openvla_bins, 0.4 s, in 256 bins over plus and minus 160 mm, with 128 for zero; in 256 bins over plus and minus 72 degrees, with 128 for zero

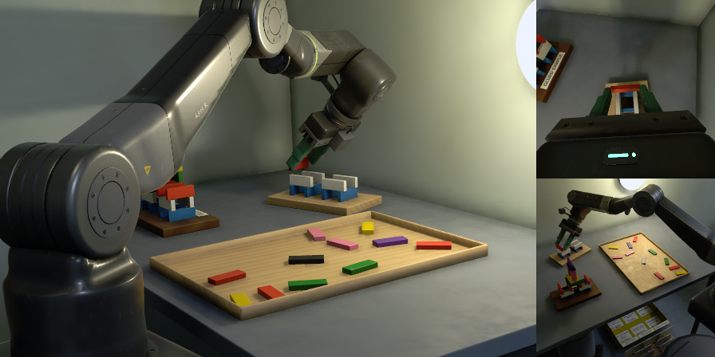R 67 -36 1678, -49 62 61, 66 -19 73, 51. Camera 1194, -5 -98 -20

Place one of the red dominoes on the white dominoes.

129 131 128 128 128 128 105
